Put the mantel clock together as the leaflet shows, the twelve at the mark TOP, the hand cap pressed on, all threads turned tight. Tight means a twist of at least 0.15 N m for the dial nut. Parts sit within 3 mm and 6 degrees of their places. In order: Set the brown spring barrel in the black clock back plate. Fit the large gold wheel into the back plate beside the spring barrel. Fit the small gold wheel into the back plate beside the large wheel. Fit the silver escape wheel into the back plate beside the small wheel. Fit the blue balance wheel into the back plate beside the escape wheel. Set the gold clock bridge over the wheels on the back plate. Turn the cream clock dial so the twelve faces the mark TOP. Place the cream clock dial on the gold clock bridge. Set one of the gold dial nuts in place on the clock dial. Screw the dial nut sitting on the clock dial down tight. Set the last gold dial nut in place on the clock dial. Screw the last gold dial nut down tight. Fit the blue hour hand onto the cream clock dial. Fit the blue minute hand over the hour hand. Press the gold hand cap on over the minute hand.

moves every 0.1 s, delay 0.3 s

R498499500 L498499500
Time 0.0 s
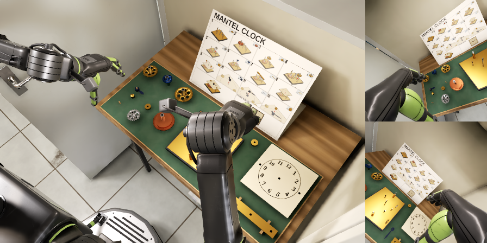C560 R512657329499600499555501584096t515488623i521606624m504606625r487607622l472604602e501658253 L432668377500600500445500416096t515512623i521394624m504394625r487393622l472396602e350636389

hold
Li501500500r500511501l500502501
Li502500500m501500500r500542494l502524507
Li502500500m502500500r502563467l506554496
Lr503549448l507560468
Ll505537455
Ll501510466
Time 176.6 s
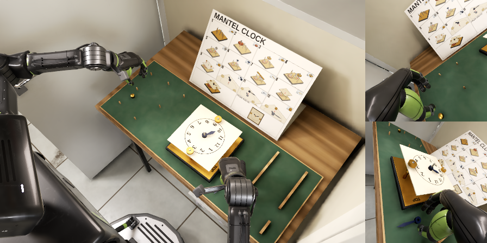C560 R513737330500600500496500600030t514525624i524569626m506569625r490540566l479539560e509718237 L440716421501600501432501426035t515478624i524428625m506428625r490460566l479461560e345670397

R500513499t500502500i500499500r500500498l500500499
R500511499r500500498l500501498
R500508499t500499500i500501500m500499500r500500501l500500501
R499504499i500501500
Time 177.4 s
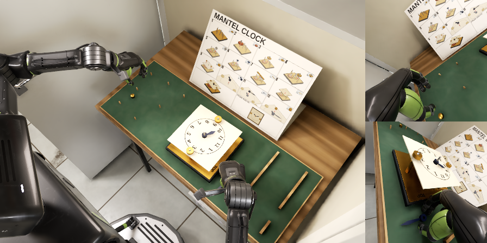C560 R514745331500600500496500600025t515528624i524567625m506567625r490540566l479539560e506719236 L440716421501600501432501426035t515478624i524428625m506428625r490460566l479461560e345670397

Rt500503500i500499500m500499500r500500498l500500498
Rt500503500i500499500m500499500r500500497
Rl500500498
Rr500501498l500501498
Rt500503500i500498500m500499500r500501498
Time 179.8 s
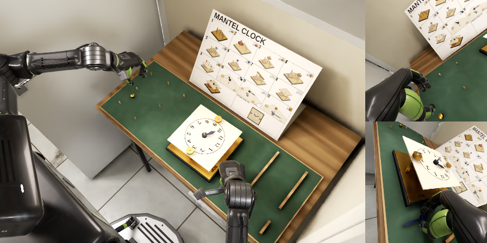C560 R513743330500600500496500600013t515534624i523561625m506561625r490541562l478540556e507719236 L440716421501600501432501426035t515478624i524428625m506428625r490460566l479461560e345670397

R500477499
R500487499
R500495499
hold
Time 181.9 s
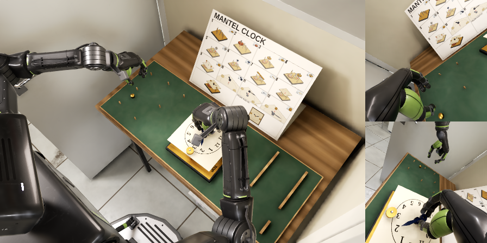C560 R498717365500600500442500582013t515534624i523561625m506561625r490541562l478540556e514704281 L439716421501600501432501426035t515478624i524428625m506428625r490460566l479461560e345670397

R500508498
R500507498
hold
R500501499
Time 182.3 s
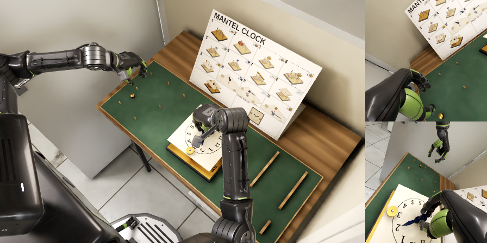C560 R498719365500600501442499582013t515534624i523561625m506561625r490541562l478540556e513705280 L439716421501600501432501426035t515478624i524428625m506428625r490460566l479461560e345670397

hold
hold
R500501498
R500504498
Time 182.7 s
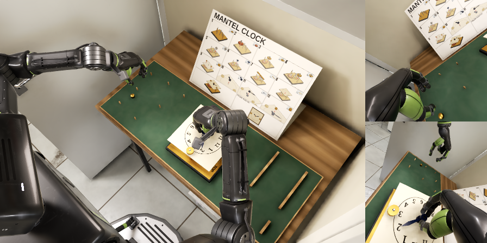C560 R498721365500600501442500582013t515534624i523561625m506561625r490541562l478540556e513706280 L439716421501600501432501426035t515478624i524428625m506428625r490460566l479461560e345670397

R500506498
R500505498t501502500i500499500m500499500
R500503498t500501500
Rt500499500i500501500m500501500
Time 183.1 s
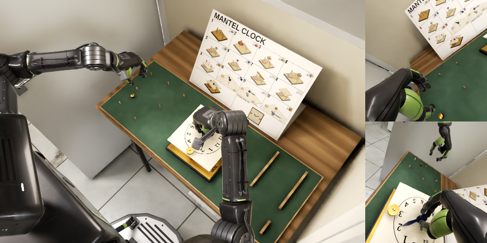C560 R498722365500600501442499582013t515534624i523561625m506561625r490541562l478540556e512706279 L439716421501600501432501426035t515478624i524428625m506428625r490460566l479461560e345670397

Rt500497500i500503500m500503500
R500499498500499501500t500495500i500505500m500505500
hold
R500499499500500500500t500497500r500500502l500500501
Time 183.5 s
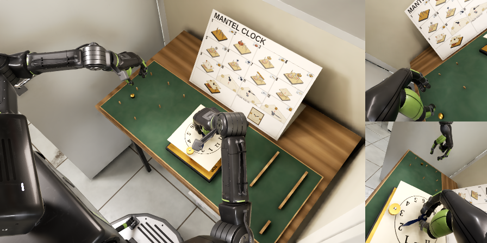C560 R498723365500600501442499582014t515533624i523562625m506562625r490541562l478540556e512707279 L439716421501600501432501426035t515478624i524428625m506428625r490460566l479461560e345670397

Rt500498500i500501500l500500502
R500497499i500501500r500500502l501499502
R500491499t501498500m500501500r500500502l500500502
R501484498l500500501
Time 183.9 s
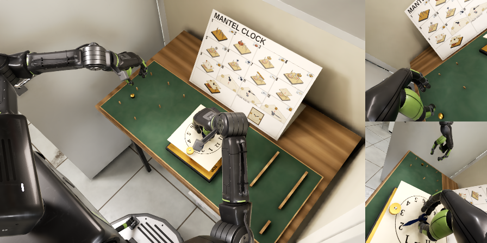C560 R498724365500600500442499581023t514528624i523566625m506567625r490541563l478540557e512707279 L439716421501600501432501426035t515478624i524428625m506428625r490460566l479461560e345670397

R504478495l500500501
R508478491e505492502
R518483482499500500500r500499501e508495493
R525490475
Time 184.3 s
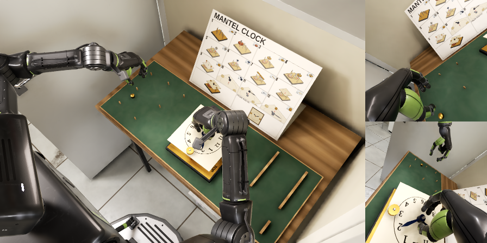C560 R498719364500600501442499581026t515526624i523567625m506567625r490541565l478540559e514704280 L439716421501600501432501426035t515478624i524428625m506428625r490460566l479461560e345670397

R524494476
R518496482
R509498491
hold
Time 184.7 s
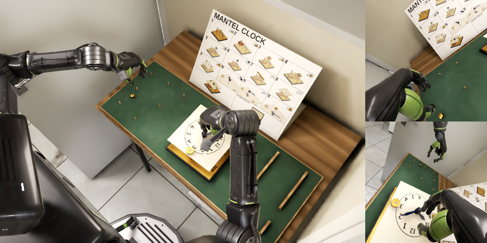C560 R506713357500600500442500582026t515526624i523567625m506568625r490540566l478539559e518703275 L439716421501600501432501426035t515478624i524428625m506428625r490460566l479461560e345670397

hold
hold
R502498498500508500500
R504498497501517500500
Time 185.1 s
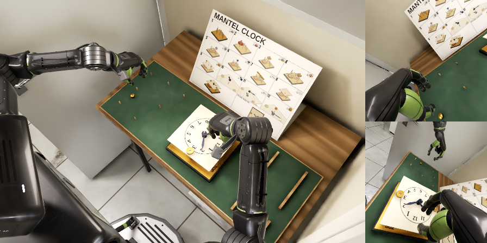C560 R510713354500600500442500581026t515526624i523567625m506568625r490540566l478539559e518702273 L440716421501600501432501426035t515478624i524428625m506428625r490460566l479461560e345670397

R506498496501523500500
R507497495500527500500
R507497496500529500500
R507497496500529500500
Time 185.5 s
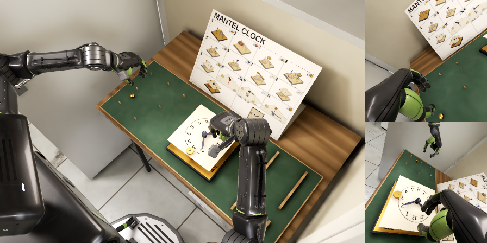C560 R511713354500600500456500590026t515526624i523567625m506568625r490540566l478539559e518704270 L439716421501600501432501426035t515478624i524428625m506428625r490460566l479461560e345670397

R507497496500528500500
R507497496500529499500 L500499499
R507497497500529499500
R507497497500528500500
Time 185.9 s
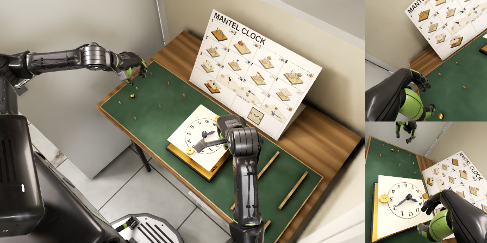C560 R514711352500600500497500600026t515526624i523567625m506568625r490540566l478539559e518706267 L439716421501600501432501426035t515478624i524428625m506428625r490460566l479461560e345670397

R507498496500529500500
R507497496500528500500
R506497497501525500500
R505498497500519499500
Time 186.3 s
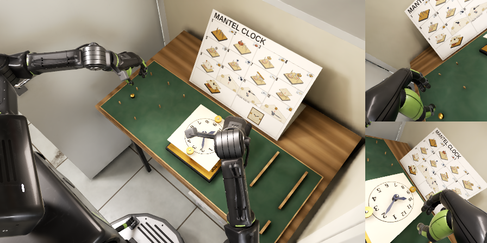C560 R517711351500600500539500592026t515526624i523567625m506568625r490540566l478539559e516707269 L439716421501600501432501426035t515478624i524428625m506428625r490460566l479461560e345670397

R502499497500511499500
R501498498500504500500
hold
hold
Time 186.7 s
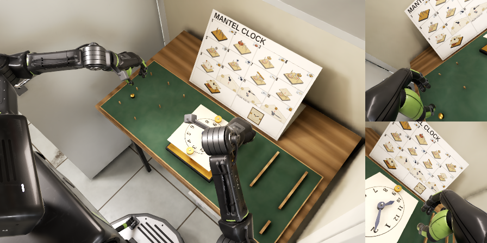C560 R520710350500600500567500574026t515526624i523567625m506568625r490540566l478539559e515708272 L439716421501600501432501426035t515478624i524428625m506428625r490460566l479461560e345670397

R505502492t500499500i500501500m500501500 L498502499500508500500t500496500i500503500m500503500
R512504485 L496506499500517500500t500497500i499502500m500501500r500500499l500500499
R522507474 L494509499500523500500t500497500i500503500m500503500r500499500l500500501
R530510465 L494511498500526500500t500498500i500502500r500500499l500500499
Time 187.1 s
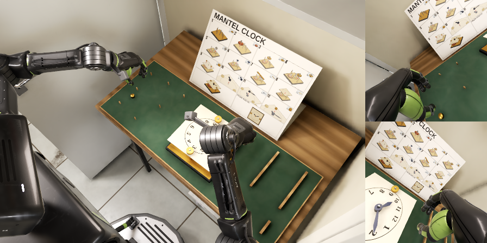C560 R520710350500600500568500573026t515526624i523567625m506568625r490540566l478539559e515708271 L440716421501600501431501427035t515478624i524428625m506428625r490460566l479461560e344670397

R534512460 L493511499500528500500t500501500i501500500m500499500r500500501l500500501
R533512461 L493511499500529500500t500497500i500502500m500501500r500500499l500500499
R525509469 L493511500501529500500t500500501i499500500m500501500r500500501l500500501
R516505481 L493511500501529499500i499500500m500501500
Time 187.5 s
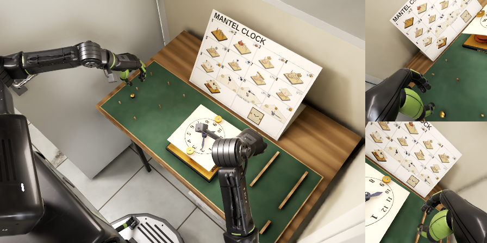C560 R530714338500600500568500573028t515525624i524568625m506569625r490540566l478539559e517710255 L437721421501600500411501455028t515475624i524432625m506431625r490460565l479461559e340670395

R508502491 L493512500500530499500t500501500i500499500e507503503
R502500497 L493513500500530500500
L493511500500529500500
L493512499500529500500
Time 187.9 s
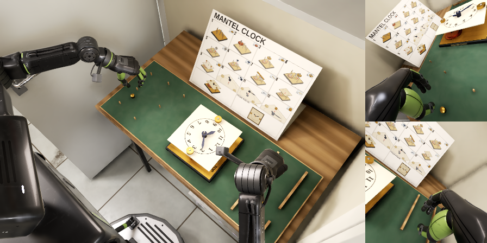C560 R540718327500600500568500574028t515525624i523568625m506569625r490540566l478539559e517709244 L434726422501600501400501496028t515475625i523432625m506432625r490460566l478461560e341671395

L493510500500529500500
L493511499500529500500
L494509499501525500500
L495507499501519500500
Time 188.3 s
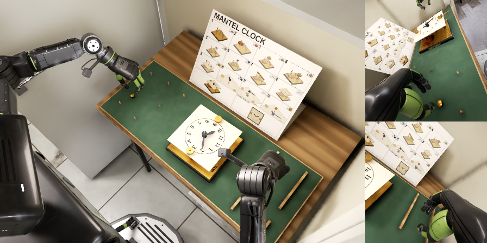C560 R540718327500600500568500573028t515525624i523568625m506569625r490540566l478539559e517709244 L431732422501600500408501539028t515475624i524431625m506432625r490460566l478461560e347675397

L497503499500511500500
hold
hold
hold
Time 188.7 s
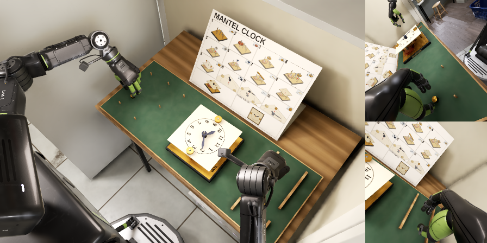C560 R540718327500600500568500573028t515525624i523568625m506569625r490540566l478539559e517709244 L429736422502600500425501567028t515475624i524431625m506432625r490460566l478461560e353678398

L500504500t500499500
L500510500t500495499i500502500m500502500r500500499l500500499
L500513499t500498500i500503500m500503500
L500513499t500496500m500501500
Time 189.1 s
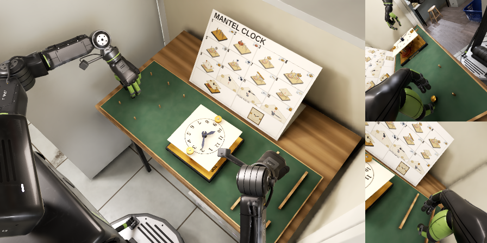C560 R540718327500600500568500573028t515525624i523568625m506569625r490540566l478539559e517709244 L429737422502600500426501568028t515475624i524431625m506432625r490460566l478461560e353678398

L500511499t500502500i500501500
L500507499t500501500m500501500r500500501
L500503499t500501500m500501500
hold
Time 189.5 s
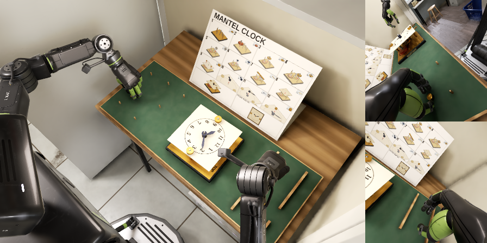C560 R540718327500600500568500573028t515525624i523568625m506569625r490540566l478539559e517709244 L429743423501600500426501567022t515471624i524434625m506433625r490460566l478461559e355681398

hold
Lt500490500i500505500m500504500
hold
Lt500495500i500505500m500505500
Lt500496500i500505500m500505500
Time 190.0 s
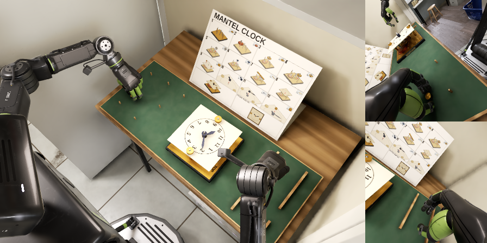C560 R540718327500600500568500573028t515525624i523568625m506569625r490540566l478539559e517709244 L429744423501600500426501567023t515472624i524434625m506434625r490460566l478461559e355681398

Lt500501500i500501500m500505500
Lt500498499i500501499m500500499
Lt501493498i499503499m500501499r500500498l501500499
Lm500500499r500500497l501500497
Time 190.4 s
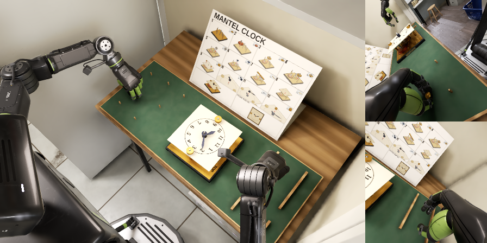C560 R540718327500600500568500573028t515525624i523568625m506569625r490540566l478539559e517709244 L429744423501600500426501567010t515465625i524440626m506440625r490460566l478461559e355681398

Lt500495499r500500497
Lm500502500r500500497l500500497
Lr500500497l500499498
Lt501495498m500502499l500499498
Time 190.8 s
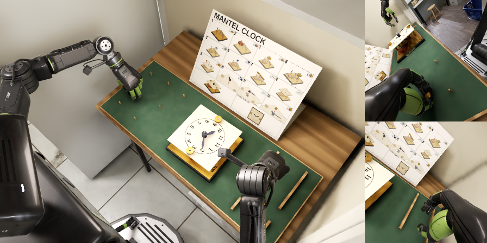C560 R540718327500600500568500573028t515525624i523568625m506569625r490540566l478539559e517709244 L429744423501600500426501567010t515464624i524440626m506440625r490460564l479461557e355681398

Lr500499498
Lt501494498l500499499
Lr499499498l500499499
L500498499
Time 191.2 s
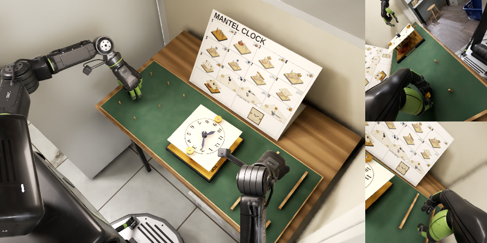C560 R540718327500600500568500573028t515525624i523568625m506569625r490540566l478539559e517709244 L429744423501600500426501567009t515465624i524440626m506440625r490460561l479460554e355681398

L499496499i500504499r500499498l500500499
L499489499r500499499
L500480499e499489503
L500478499m500502499e499489503
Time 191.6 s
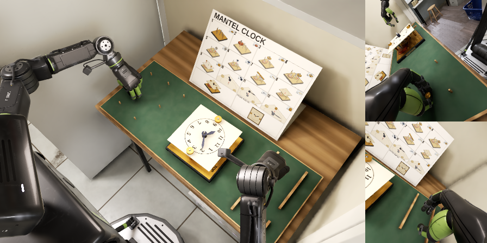C560 R540718327500600500568500573028t515525624i523568625m506569625r490540566l478539559e517709244 L429744423501600500426501567009t515464624i524440626m506440625r490459559l478459553e355681398

L500482499r500499499
L499489499499500500500
L500494499
hold
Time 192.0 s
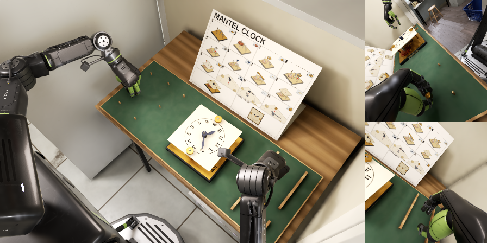C560 R540718327500600500568500573028t515525624i523568625m506569625r490540566l478539559e518709244 L429737423502600500426501567009t515464624i524440626m506440625r490458558l478459553e353677398

hold
hold
L505497494500498500500
L512495488500495500500
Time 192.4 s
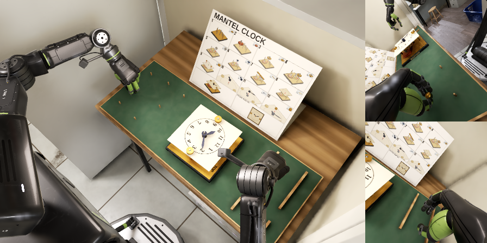C560 R540718327500600500568500573028t515525624i523568625m506569625r490540566l478539559e518709244 L429735423502600499426502567009t515464624i524440626m506440625r490457557l478459553e354677399

L523492480501490500500
R500499498 L532489472501486500500
L538488468500484500500
L539487467500483500500
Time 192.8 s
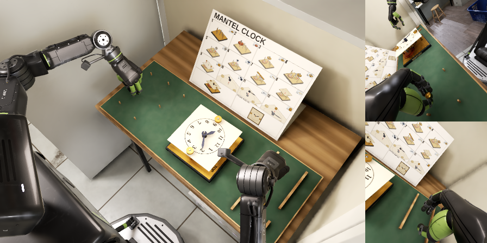C560 R540718327500600500568500573028t515525624i523568625m506569625r490540566l478539559e518709244 L434733418501600500421501561009t515464624i524440626m506440625r490457557l478459553e353677398

L539487466500482500500e515495505
L540487466500482500500
L539487467500483499500
L539488466500483499500
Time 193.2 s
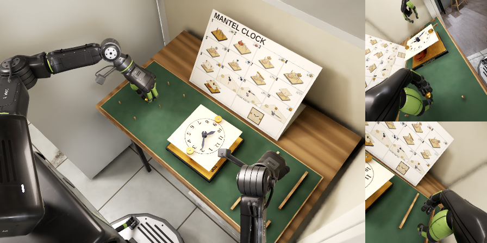C560 R540718327500600500568500573028t515525624i523568625m506569625r490540566l478539559e518709244 L451728404501600500408501540009t515464624i524440626m506440625r490457557l478459553e357676400

L539487466500482500500
L539487467500482500500m500502500
L539487467500482499500
L539487467500483500500i498505498
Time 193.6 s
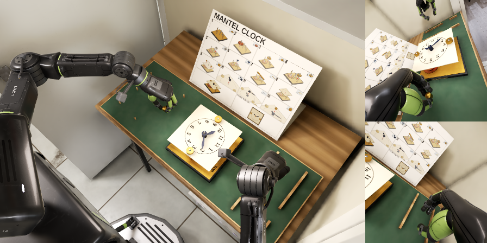C560 R540718327500600500568500573028t515525624i523568625m506569625r490540566l478539559e518709244 L468723390501600500401501516009t515464624i524440626m506440625r490457557l478459553e369675402

L539487467500483500500e552497495
L538488468500482500500
L536490469500483499500
L531493472500486499500
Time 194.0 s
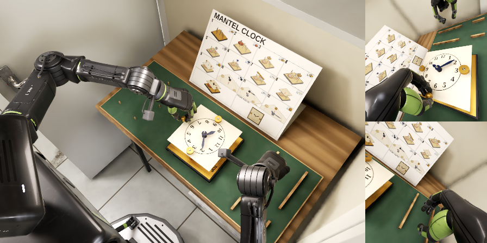C560 R540718327500600500568500573028t515525624i523568625m506569625r490540566l478539559e518709244 L485718376501600500400501491009t515464624i524441625m506440625r490457557l478459553e389675401

L518496484501491500500
hold
hold
hold
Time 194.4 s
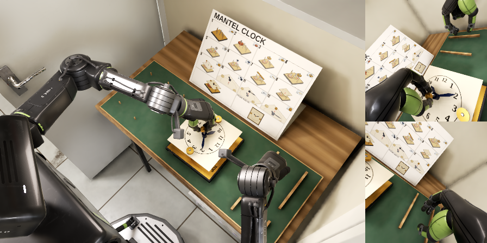C560 R540718327500600500568500573028t515525624i523568625m506569625r490540566l478539559e518709244 L499716365501600500404501471009t515465624i523441625m506440625r490457557l478459553e407675395

hold
hold
hold
L498500500
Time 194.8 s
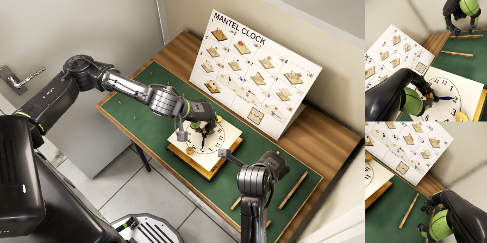C560 R540718327500600500568500574028t515525624i523568625m506569625r490540566l478539559e518709244 L498716365501600501405501470009t515465624i523441625m506440625r490457557l478459553e407675395

hold
hold
hold
hold
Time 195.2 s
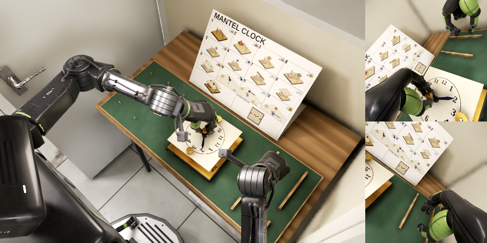C560 R540718327500600500568500573028t515525624i523568625m506569625r490540566l478539559e518709244 L498716365501600501404501470009t515465624i523441625m506440625r490457557l478459553e407675395

L499502500i500504499m500502499
L499506500
L498507500
L498506500
hold
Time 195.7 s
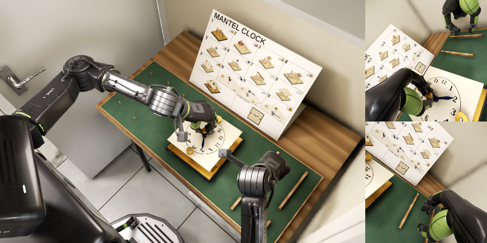C560 R540718327500600500568500573028t515525624i523568625m506569625r490540566l478539559e518709244 L498717365500600501404501470009t515464624i524440625m506441625r490457557l478459553e407676395

hold
L499499499
hold
Lt501491497i499505498m499504498
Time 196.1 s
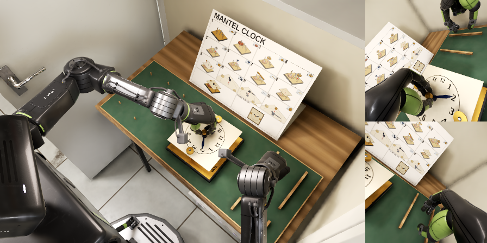C560 R540718327500600500568500573028t515525624i523568625m506569625r490540566l478539559e518709244 L498719365501600501405501470009t515465624i524441625m506440625r490457557l478459553e407677395

Lt503480493i498510496m499509496r500501501
Lt504470486i497516493m499514493
Lt504469485i497516493m500514493r500500499l500499499
L499499500
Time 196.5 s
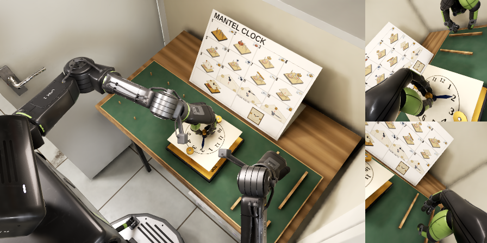C560 R540718327500600500568500573028t515525624i523568625m506569625r490540566l478539559e518709244 L498719365501600501405501470007t515463624i524442625m506441624r490458558l478459553e407677395

L499501500
L499503499m498514492r500499499l500500499
L499505499
L499507499t504472486i495514494m499514493
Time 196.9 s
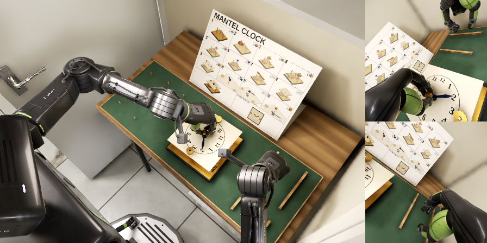C560 R540718327500600500568500573028t515525624i523568625m506569625r490540566l478539559e518709244 L498720366501600501405501470005t516462623i525443624m507442624r490458557l478458552e407677395

L499508500
L500510500t503471486i496515494
hold
L499509501
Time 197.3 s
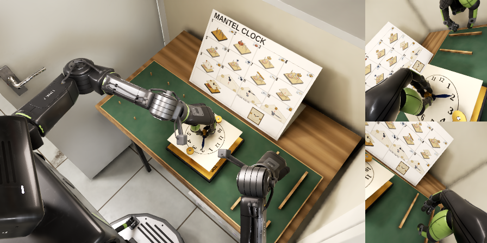C560 R540718327500600500568500573028t515525624i523568625m506569625r490540566l478539559e518709244 L498721365502600501404502471004t515462623i523443624m505443623r490457556l478458551e406678395

Lt504469484
hold
L499508500
L499505500
